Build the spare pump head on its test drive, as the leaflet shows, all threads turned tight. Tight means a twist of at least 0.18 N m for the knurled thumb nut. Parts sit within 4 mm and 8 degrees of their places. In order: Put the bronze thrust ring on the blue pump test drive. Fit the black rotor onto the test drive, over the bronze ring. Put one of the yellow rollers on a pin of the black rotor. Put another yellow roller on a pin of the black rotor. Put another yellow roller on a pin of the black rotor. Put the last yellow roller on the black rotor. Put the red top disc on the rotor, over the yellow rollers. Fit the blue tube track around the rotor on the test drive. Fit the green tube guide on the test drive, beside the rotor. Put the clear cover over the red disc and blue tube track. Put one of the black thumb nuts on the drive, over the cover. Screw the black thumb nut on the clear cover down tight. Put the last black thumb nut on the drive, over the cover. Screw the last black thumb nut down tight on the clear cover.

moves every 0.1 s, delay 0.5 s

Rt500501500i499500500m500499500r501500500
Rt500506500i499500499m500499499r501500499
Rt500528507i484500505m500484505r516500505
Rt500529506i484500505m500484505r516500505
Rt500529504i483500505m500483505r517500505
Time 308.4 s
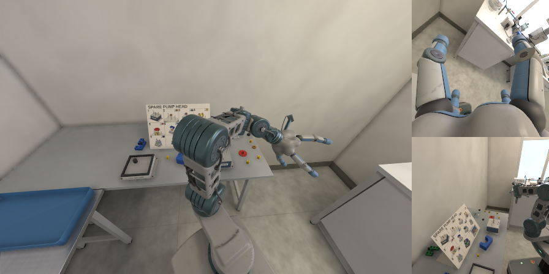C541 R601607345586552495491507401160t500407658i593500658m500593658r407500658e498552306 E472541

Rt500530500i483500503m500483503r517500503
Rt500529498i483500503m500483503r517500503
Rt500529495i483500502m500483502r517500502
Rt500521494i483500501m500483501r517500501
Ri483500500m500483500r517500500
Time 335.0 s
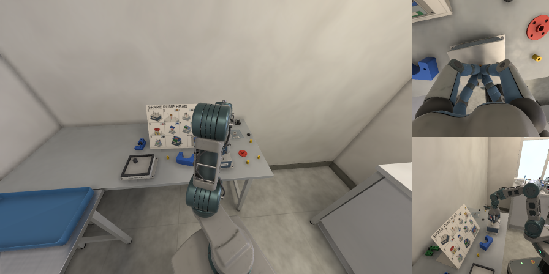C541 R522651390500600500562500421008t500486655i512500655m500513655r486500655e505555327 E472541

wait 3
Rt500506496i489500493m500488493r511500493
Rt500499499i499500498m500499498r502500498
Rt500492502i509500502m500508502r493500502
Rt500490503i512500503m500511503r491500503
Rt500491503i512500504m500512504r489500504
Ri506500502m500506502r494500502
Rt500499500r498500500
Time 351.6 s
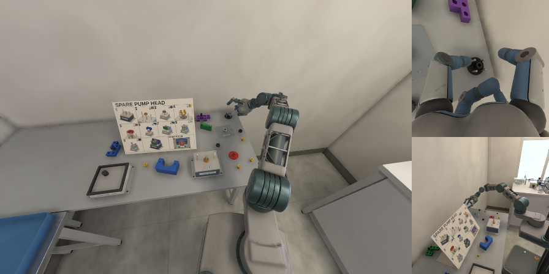C549 R546657447449571549570501571059t500461658i561500658m500539658r523500599e572592350 E512549

hold
hold
hold
hold
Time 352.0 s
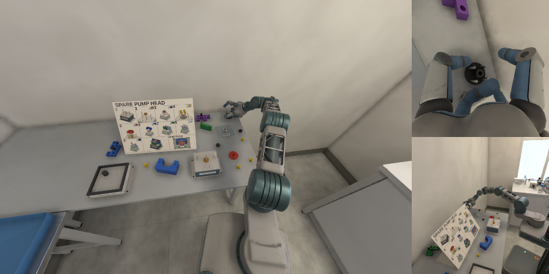C549 R543664450449570550570500571059t500461658i561500658m500539658r523500598e570598353 E512549

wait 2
Rt500508500m500494502
hold
Rt500507500
Rm500492500
Rm500491499
Rt500501500m500491499
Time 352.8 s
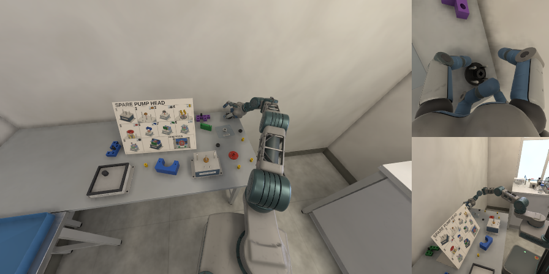C549 R543664450449570550571500571057t500462658i561500658m500538658r523500598e570599353 E512549

Rt500503499m500490498
Rt500504499m500490498
Rt500506498
Rt500508497
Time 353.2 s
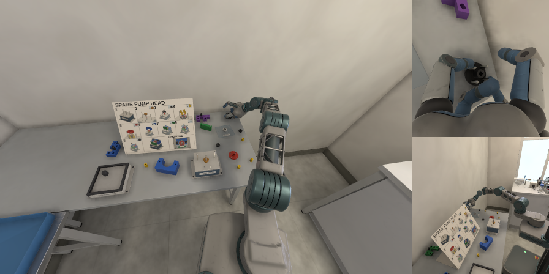C549 R543664450450570550571500571044t500468658i561500658m500532660r523500598e570599353 E512549

Rt500509497
hold
R501499500
R502495499
R503488496
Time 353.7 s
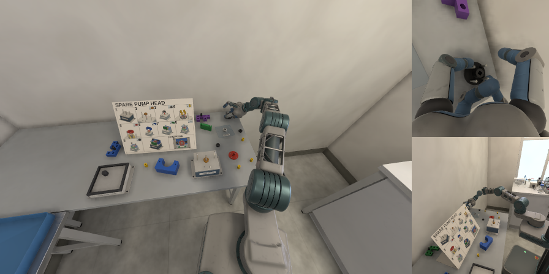C549 R543664450449570550571500571042t500468658i561500658m500530660r523500598e570599353 E512549

R503478489500499499500t500495502
R501470481499496499500
R496475476499494499500
R496489484
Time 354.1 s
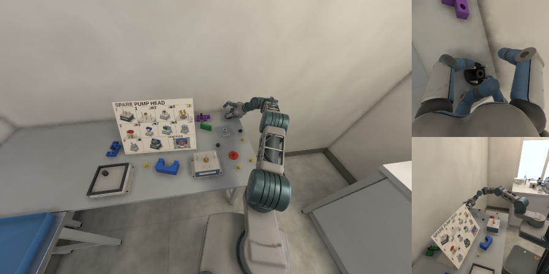C549 R543664450450570550571500571031t500475656i561500658m500525659r523500598e570598353 E512549

hold
hold
hold
hold
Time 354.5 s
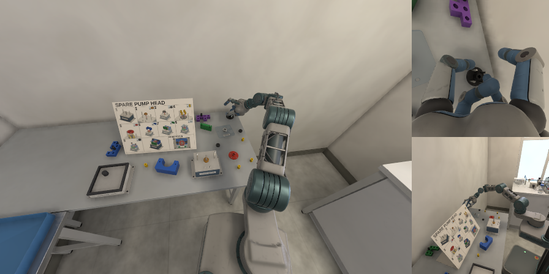C549 R544653443448571547567500574032t500470658i562500658m500521658r523500598e570587348 E512549

Rt500496500m500505500
Rt500491500m500506499
Rm500506499
Rm500506499
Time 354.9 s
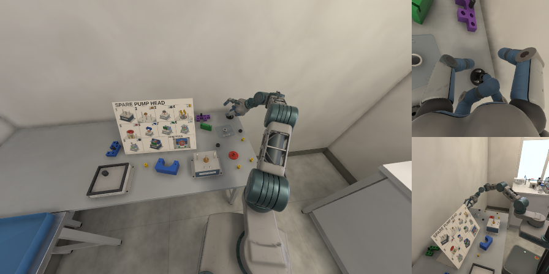C549 R543653441448571547566500575032t500470658i562500658m500521658r523500598e570585348 E512549

Rm500507500
Rm500508500
Rm500509501
Rm500507500
Rm500505500
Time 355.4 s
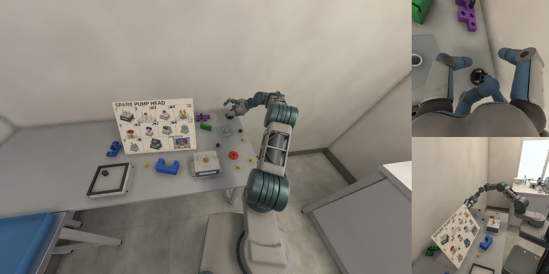C549 R543653441448571546566500575046t500462658i562500658m500526657r523500598e570585348 E512549

hold
hold
R501501501499503499500
R502502503497506498500
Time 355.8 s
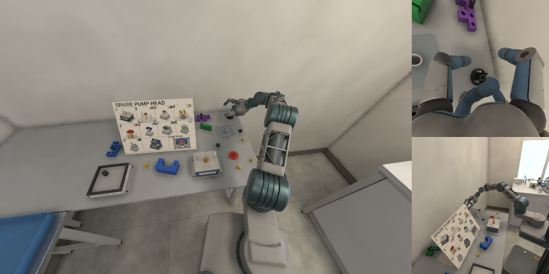C549 R543653441448571547566500575056t500461658i562500658m500536658r523500598e570585348 E512549

R503503506495512497500
R505506510493517495500
R506508511493520494500
R505511511494520494500
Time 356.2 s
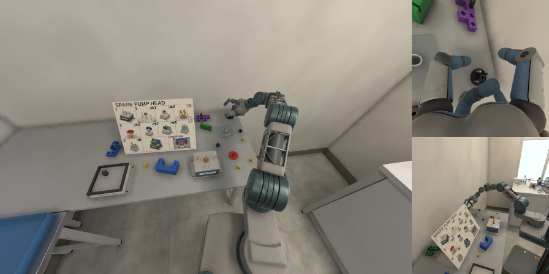C549 R543653442449572547568500574059t500461658i562500658m500539657r523500598e569585347 E512549

R503515510497515496500
R501519508499508497500
R500517505
R499510503
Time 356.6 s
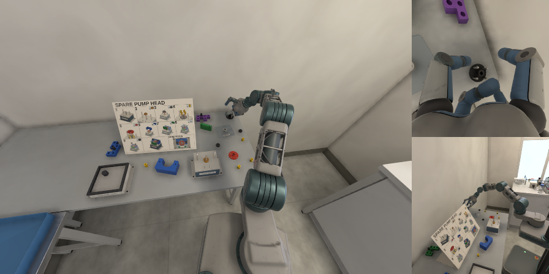C549 R545656445464579550582502557059t500461658i562500658m500539657r523500598e562582347 E512549

R499504501500500500500
hold
hold
hold
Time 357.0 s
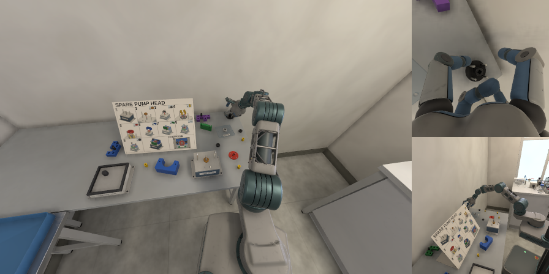C549 R546664449475582552590500545059t500461658i562500658m500539657r523500598e557584349 E512549

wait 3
Rt500509500m500494502
hold
hold
Rm500493501
Rm500492500
Rt500501499m500492500
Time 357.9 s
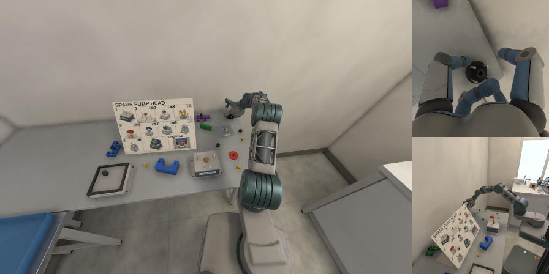C549 R546664449475582552590500544059t500461658i562500658m500539657r523500598e557585350 E512549

Rt500502499m500490499
Rt500504498m500491498
Rt500506497
Rt500508497
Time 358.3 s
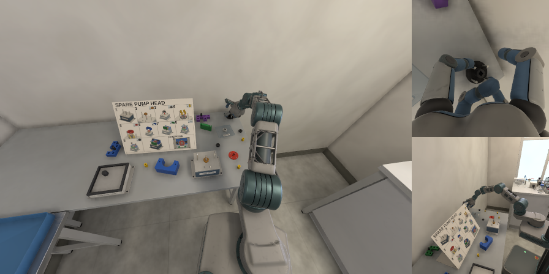C549 R546664449475582552590500544045t500469658i562500658m500533660r523500598e557585350 E512549

Rt500509497
hold
hold
hold
